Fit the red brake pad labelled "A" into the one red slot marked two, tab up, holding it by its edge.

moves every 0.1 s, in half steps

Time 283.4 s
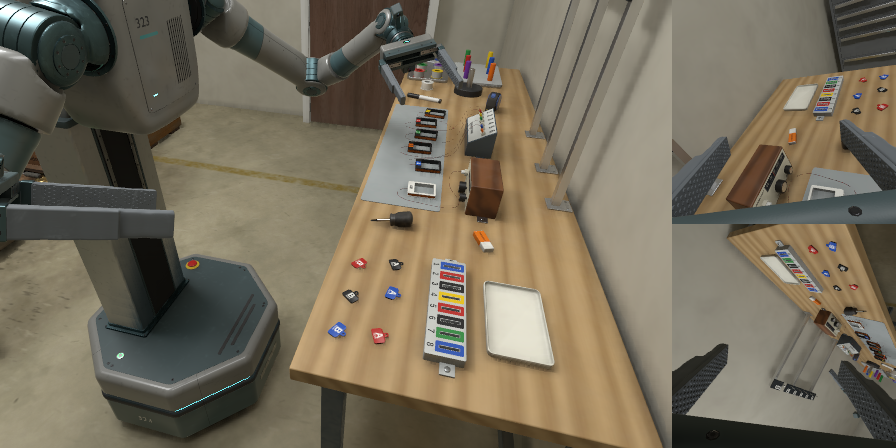C536 R460563337587529540451535580128e362613338 L558579486530535411405521476128e482603588

R499498501 L499498501
R507504502494498500500
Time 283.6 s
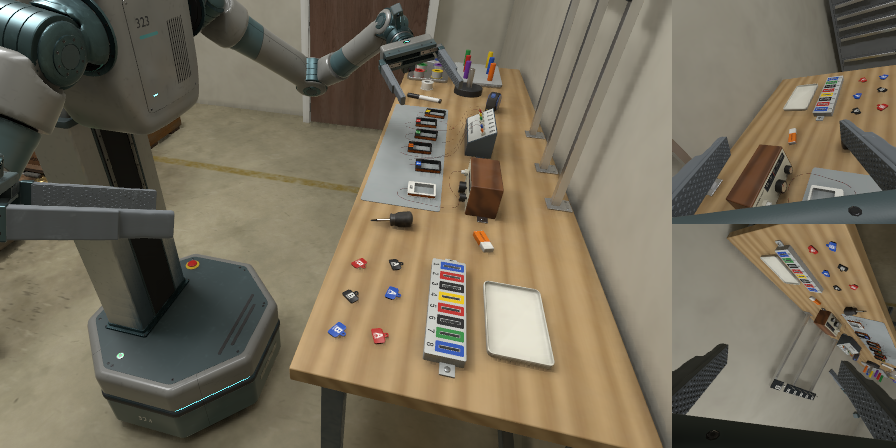C536 R460563337587529540451535580128e362613338 L558579485530535411405521476128e482603588

R521514503485494498500
R541528504475490496500
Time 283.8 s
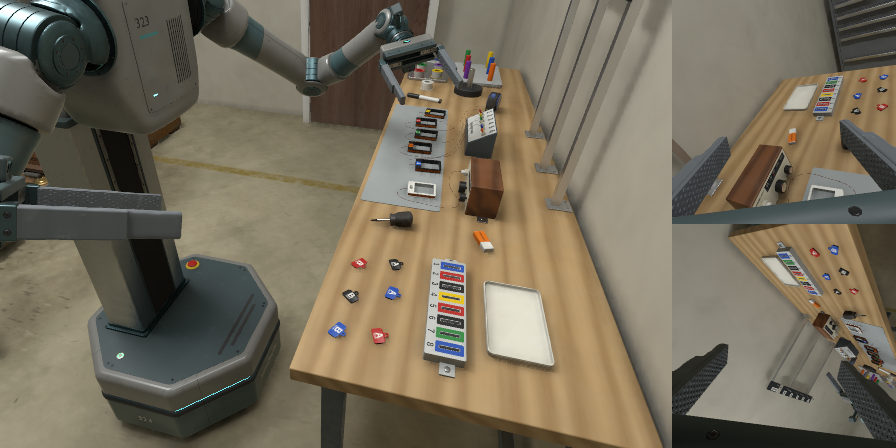C536 R462565338586530541450539577128e362613337 L558579486530535411405521476128e482603588

R555540505466488495500
R563546508461486495500
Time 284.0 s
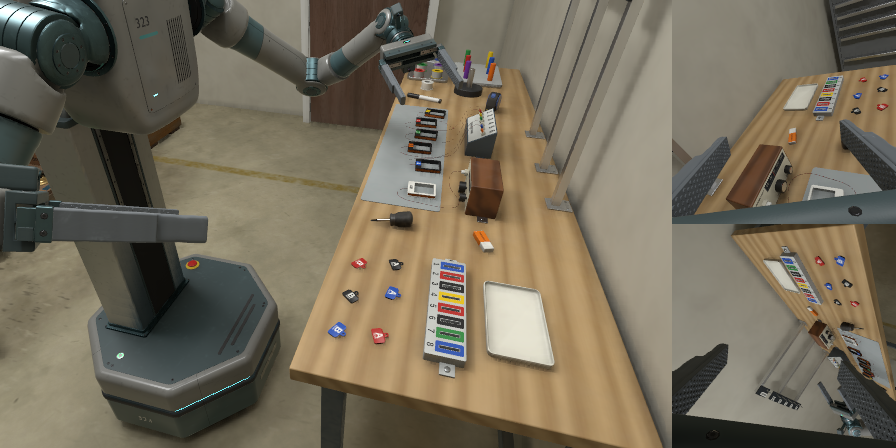C536 R467568338585533541448548571128e364613337 L558579486530535412405521476128e482603588

R563548511458484495500
R562546512456482493500
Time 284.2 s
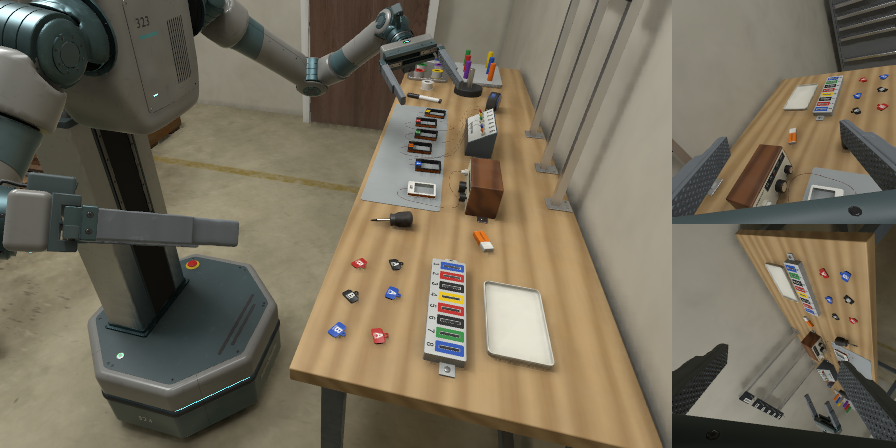C536 R473573339584537541445557561128e367613336 L558579485530535412405521476128e482603588

R560546513456482493500
R559546515458480495500
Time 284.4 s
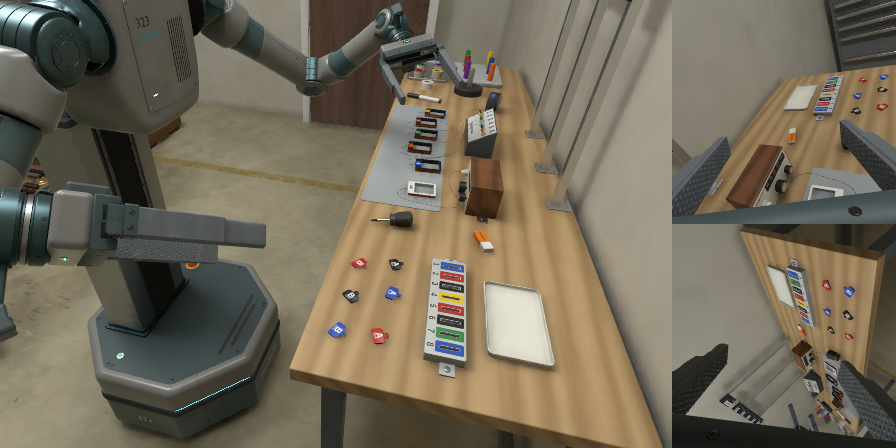C536 R479577340582540540443566550128e369612334 L558579486530535412405521476128e482603588

R554544516459480493500e535496488
R553544517459480493500e535496491
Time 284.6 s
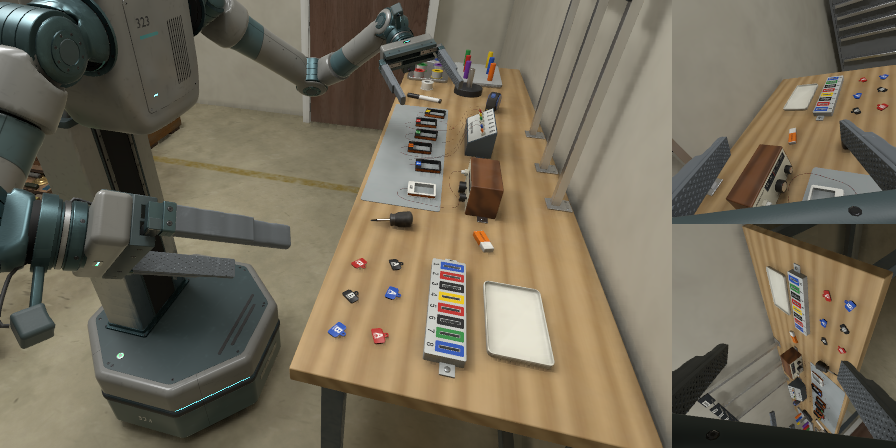C536 R484581341580544540442572537128e372611333 L558579486531535412405521476128e482603588

R550544517459480493500e533496492
R549544518458480495500
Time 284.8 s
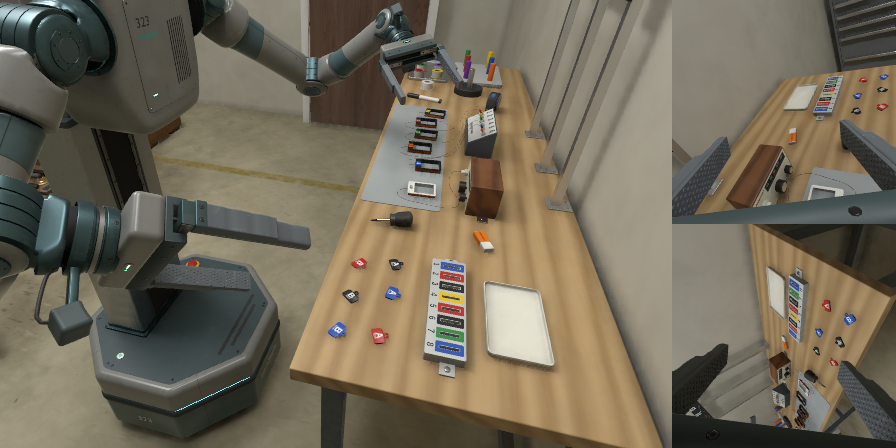C536 R488585343579548540441577524128e375611333 L558579486531535412405521476128e482603588

R546542518459480496497
R544542520461478495500
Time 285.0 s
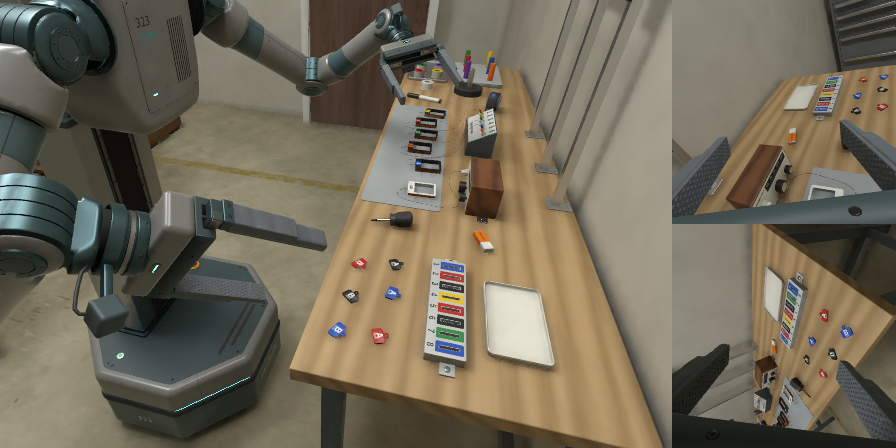C536 R493589344577551538441580511125e377610331 L558579486531535412405521476128e482603588

R544540520461478495494
R541540519461476495500
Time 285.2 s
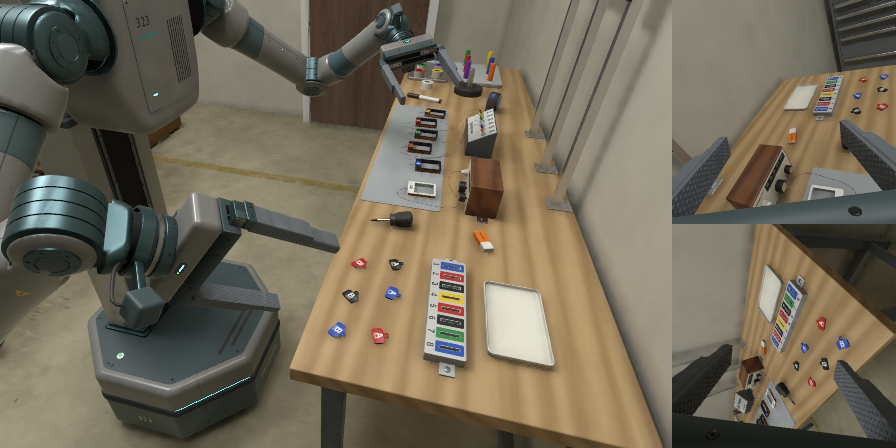C536 R497593346575555538442581497119e380609330 L558579486531535412405521476128e482603588

R539538519461476495492
R537538518461476495500
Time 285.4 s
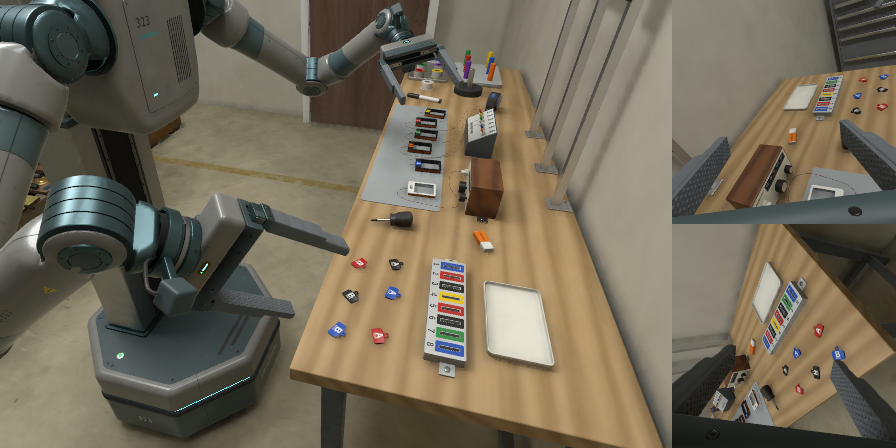C536 R500597348573558537444581483111e382608329 L558579486530535412405521476128e482603588

R536538519461476495490
R534538520461476495500
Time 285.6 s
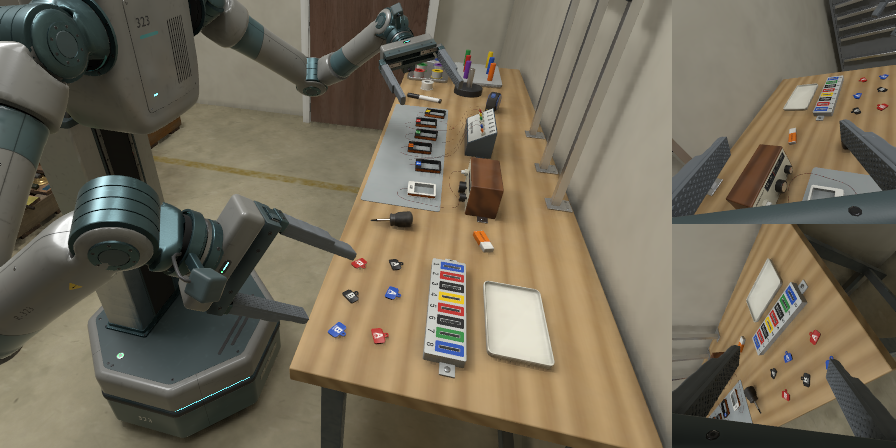C536 R504600349571561535447579469101e385607328 L558579486530535412405521476128e482603588

R533536519462476496490
R530536519462474496500
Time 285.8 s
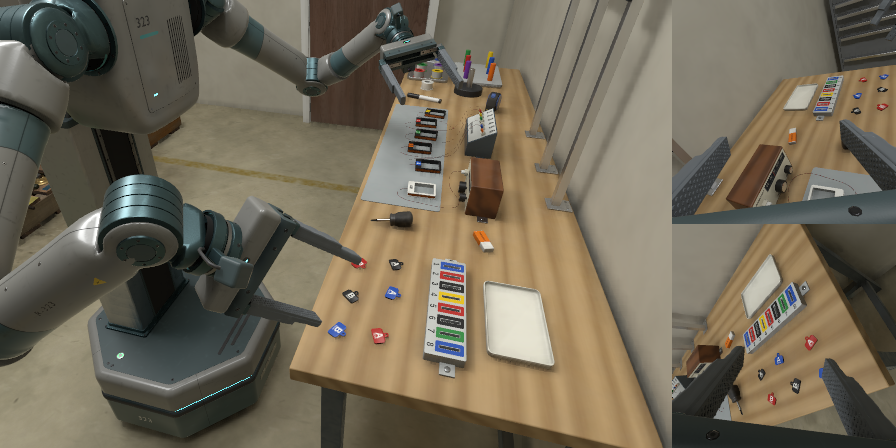C536 R507604351569564533451575456091e388606327 L558579486531535412405521476128e482603588

R529534517462474496490
R527534519462474496500
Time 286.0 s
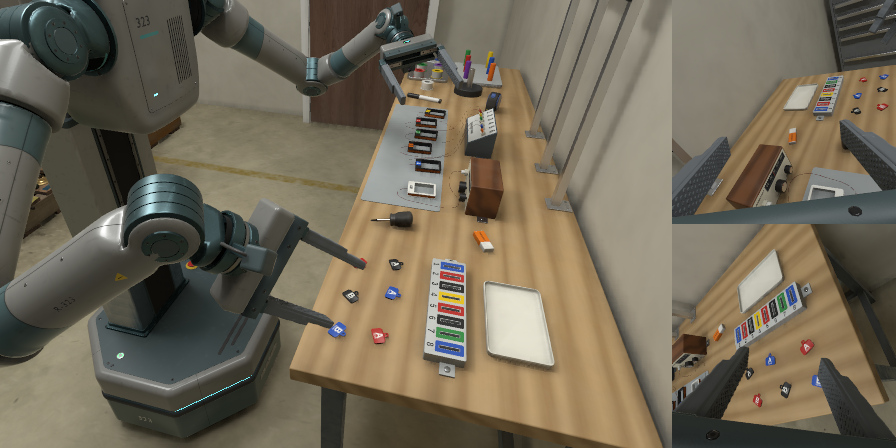C536 R509607352567567531456570444081e390605326 L558579486531535412405521476128e482603588

R527534516462474496491e537498499
R526532514462472496500
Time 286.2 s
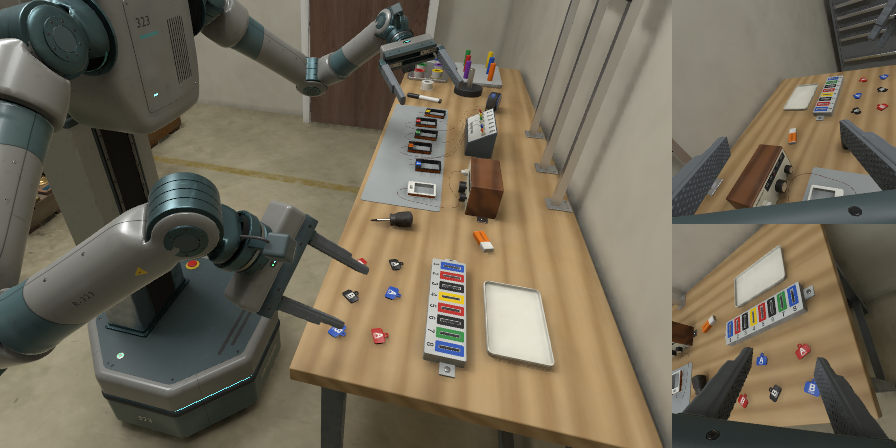C536 R512610354566570528461563433072e393604326 L558579486531535412405521476128e482603588

R525534516463472498494
R522532515463472498500
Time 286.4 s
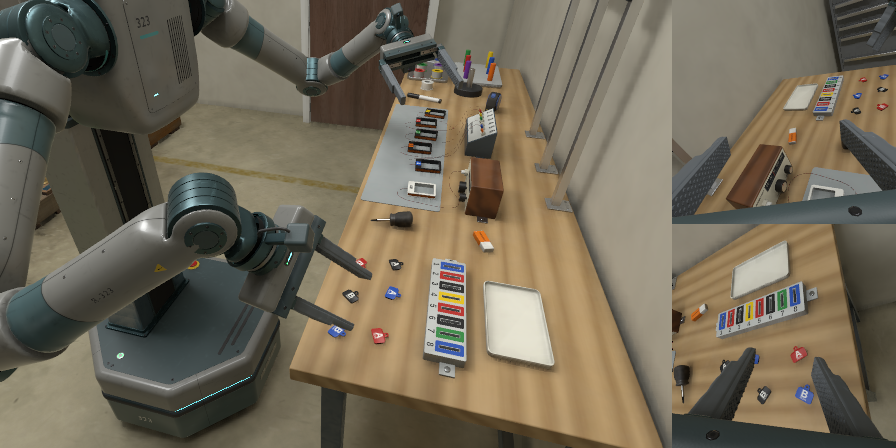C536 R514613355564573526468555423066e396604326 L558579486530535412405521476128e482603588

R520530514463472498495
R520528514465472497500
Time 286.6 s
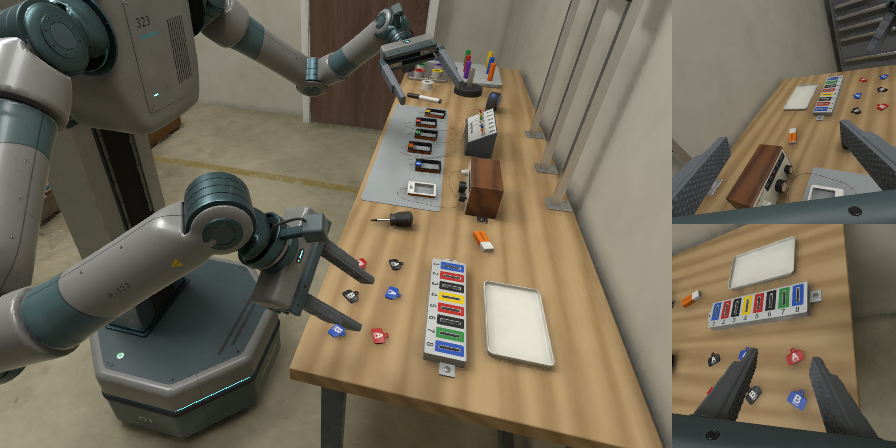C536 R516616356562575523476546415061e399603326 L558579486530535412405521476128e482603588

R519528512463472498500
R519528512463472498500
